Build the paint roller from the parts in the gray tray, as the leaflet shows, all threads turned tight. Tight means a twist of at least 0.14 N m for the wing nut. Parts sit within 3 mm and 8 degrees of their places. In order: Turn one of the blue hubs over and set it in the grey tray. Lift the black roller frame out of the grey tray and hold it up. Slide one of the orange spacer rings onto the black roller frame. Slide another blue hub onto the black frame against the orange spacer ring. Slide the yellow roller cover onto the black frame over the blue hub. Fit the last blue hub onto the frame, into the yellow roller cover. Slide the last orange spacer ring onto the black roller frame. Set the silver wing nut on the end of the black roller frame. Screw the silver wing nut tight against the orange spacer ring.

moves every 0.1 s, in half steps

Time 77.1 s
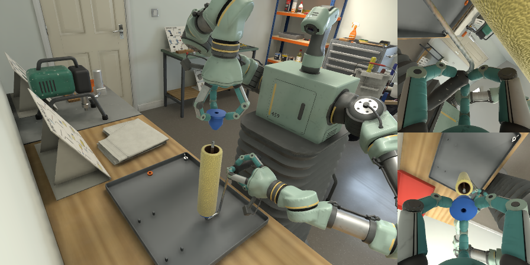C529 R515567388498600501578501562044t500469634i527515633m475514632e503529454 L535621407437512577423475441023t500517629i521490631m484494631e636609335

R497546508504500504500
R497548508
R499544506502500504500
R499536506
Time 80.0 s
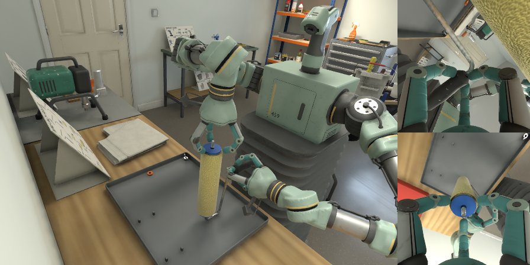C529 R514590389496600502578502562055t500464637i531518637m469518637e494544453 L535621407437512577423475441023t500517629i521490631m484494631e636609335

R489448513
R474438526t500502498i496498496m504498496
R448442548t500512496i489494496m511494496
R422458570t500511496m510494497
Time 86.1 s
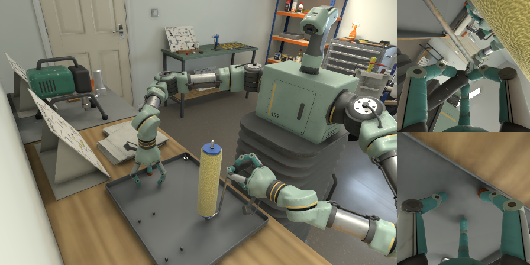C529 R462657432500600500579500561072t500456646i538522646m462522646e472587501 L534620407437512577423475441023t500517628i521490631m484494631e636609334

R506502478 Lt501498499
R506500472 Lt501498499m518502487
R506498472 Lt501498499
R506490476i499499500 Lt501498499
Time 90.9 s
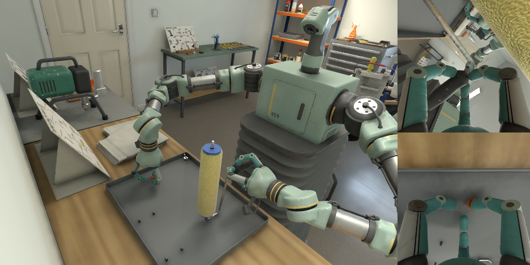C529 R463659431500600500599500515030t500477633i520512633m481512632e473591500 L534620407437512577423475441023t500517628i521490631m484494630e636609334

R497514488
R497510488
R497504492
R501498494i500500501
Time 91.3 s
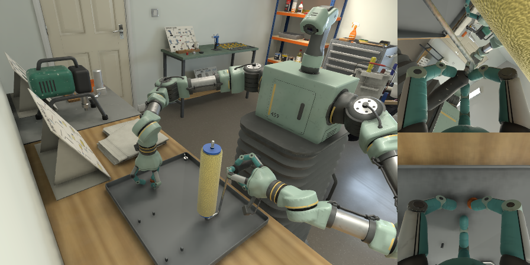C529 R463661429500600500599500515030t500477633i520512631m481512632e473592498 L534620407437512577423475441023t500517628i521490631m484494630e636609334

R500486500
R503472506
R506458519
R512450529
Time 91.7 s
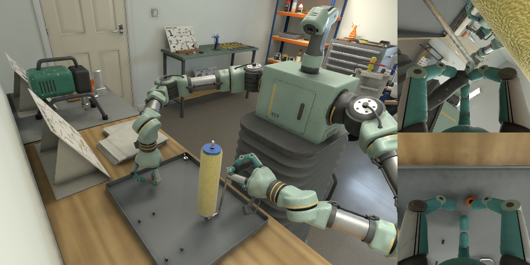C529 R463657430500600500599500515030t500477633i520512633m481512632e473590499 L534620407437512577423475441023t500517628i521490631m484494630e636609334

R513454531 Lt501498500
R512464527 Lt501498500
R508478519
R505488510 Lt501498499
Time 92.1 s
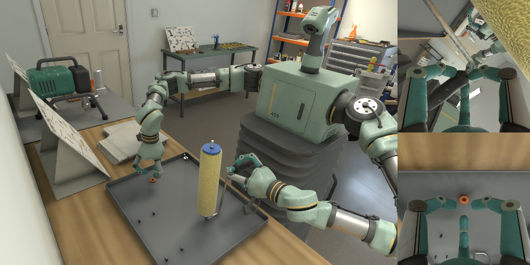C529 R464652434500600500599500515030t500477633i520512633m481512632e472587503 L534620407437512577423475441023t500517629i521490631m484494631e636609334

Lt501498499
Lt501498499
Lt501498499
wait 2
R502510500
R502524500
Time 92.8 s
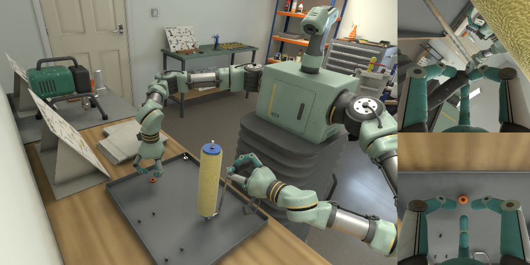C529 R465652434500600500599500515030t500477633i520512633m481512632e472587504 L534620407437512577423475441023t500517628i521490631m484494630e636609334

R502542500
R502554500
R500548500
R502536502
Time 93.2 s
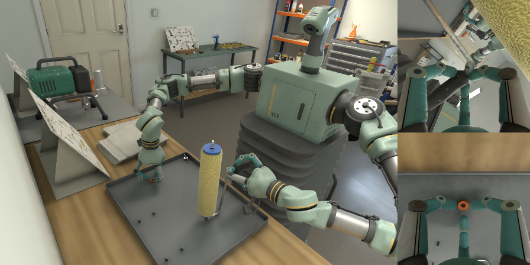C529 R465659434500600500599500515030t500477633i520512633m481512632e473591503 L534620407437512577423475441023t500517628i521490631m484494630e636609334

R500520502
R502508502
hold
hold
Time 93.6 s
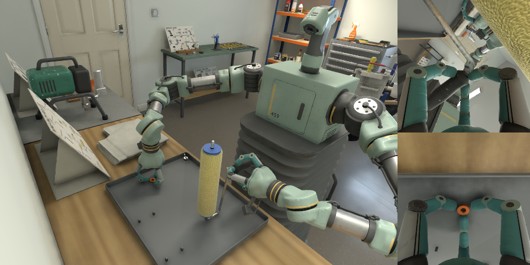C529 R464662434500600500599500515030t500477633i520512633m481512632e473593503 L534621407437512577423475441023t500517628i521490631m484494630e636609334

Rt500505500i496497500m504497500
hold
Ri496498500 Lt501498500
Rt500503500i496498500m504498500 Lt501498500
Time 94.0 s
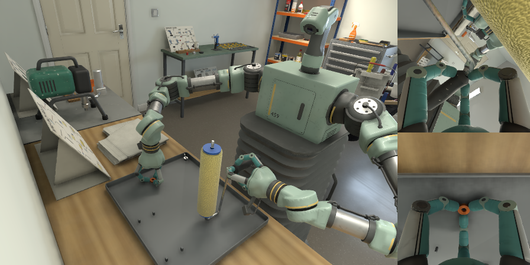C529 R464662434500600500599500515021t500482632i516509632m484509632e473593503 L534620407437512577423475441023t500517628i521490631m484494630e636609335

Rt500503500i496498500m504498500
Rt500501500i500500501m500500501 Lt501498499
Rt500501498i496498497m503498497 Lt501498499
Rt500505496i492495494m508495494 Lt501498499
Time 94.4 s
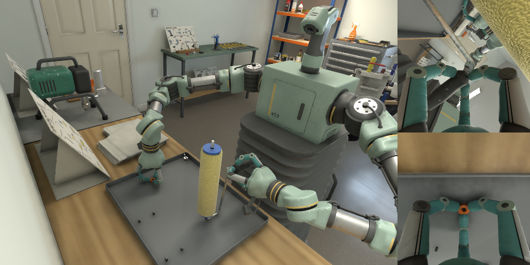C529 R465662434500600500599500515017t500483632i515508632m486508632e473593503 L534620407437512577423475441023t500517628i521490631m484494631e636609334

Rt500507495i489494492m511494492 Lt501498499
hold
Rm510495494
hold
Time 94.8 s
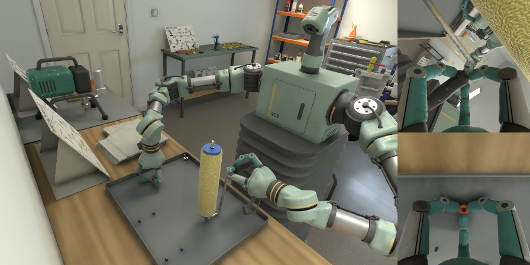C529 R465662434500600500599500515016t500483631i514508631m487508631e473593503 L534620407437512577423475441023t500517628i521490631m484494630e636609334

hold
R502496502
R502490502
R502480502
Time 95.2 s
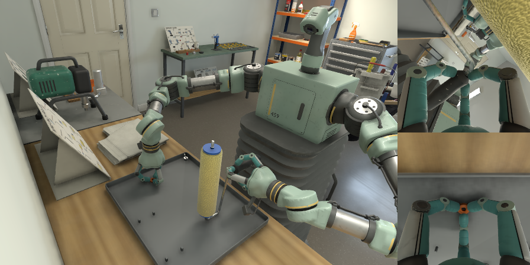C529 R465662434500600500599500515016t500483632i514508631m487508631e473593503 L534620407437512577423475441023t500517628i521490631m484494630e636609334

R500466500
R500442500
R500416500 Lt501498500
R502388502500498502500 Lt501498500
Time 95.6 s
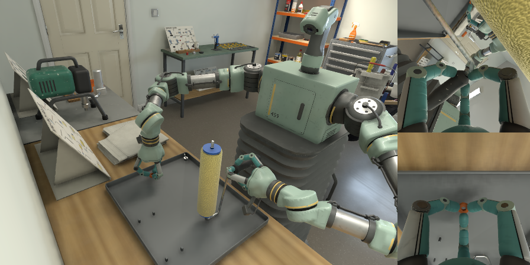C529 R464653434500600500599500515016t500483632i514508631m487508632e473589503 L534620407437512577423475441023t500517628i521490631m484494631e636609334

R504368502500494500500
R504354502500488500500 Lt501498499
R502344502500484500500 Lt501498499
R502340502500482500500 Lt501498499
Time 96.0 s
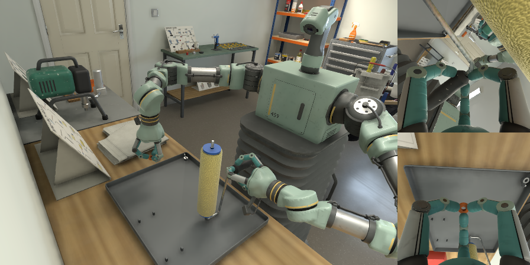C529 R464632434500600500598500521016t500483632i514508631m487508632e472576504 L534620407437512577423475441023t500517628i521490631m484494631e636609334

R502338502500482500500 Lt501498499
R504336500500480500500i491494494m509494493
R506338501500480500500
R511344493500480500500
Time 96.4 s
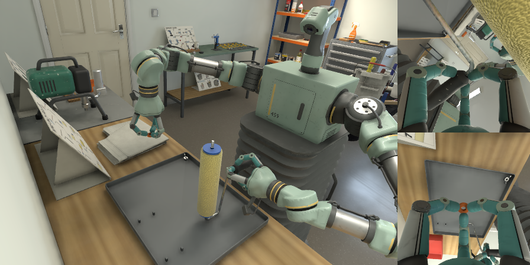C529 R465607433500600499595501531016t500483632i514508631m487508632e473561503 L534620407437512577423475441023t500517628i521490631m484494630e636609334

R521356486500480500500
R543380464500482500500
R567404443500482500500
R591430421500480500500
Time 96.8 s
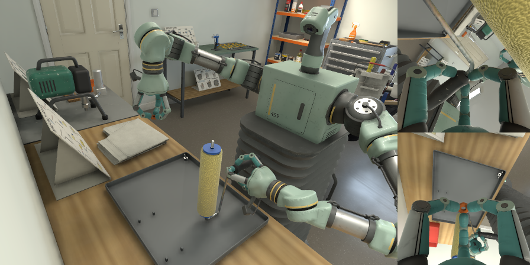C529 R471589428500600499592500540016t500483632i514508632m487508632e476548498 L534621407437512577423475441023t500517628i521490631m484494630e636609334

R606444409500480500500 Lt501498500
R615452401500480500500 Lt501498500
R617456400500480500500
R617458398498480500500 Lt501498499
